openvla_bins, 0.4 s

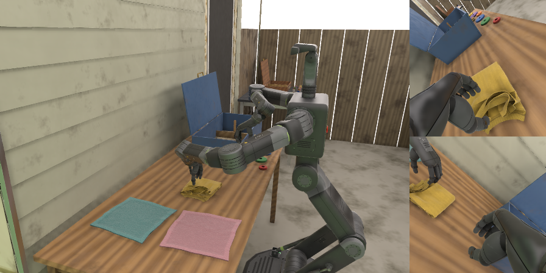R 210 32 1734, -1 95 31, -94 -12 31, 29, tips 15 25 124, 21 69 125, 4 69 125, -13 70 122, -28 72 109. L -41 213 1591, 0 94 33, -34 31 -89, 54, tips 15 -12 124, 21 -81 125, 4 -81 125, -13 -82 122, -28 -84 109. Base. Camera 1572, 1 -95 -31

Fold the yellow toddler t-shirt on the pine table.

129 128 129 129 129 127 78 128 128 128 128 128 128 128 128 128 128 128 128 128 128 128 130 129 127 127 128 128 144 128 128 128 128 128 128 128 128 128 128 128 128 128 128 128 128 128 128
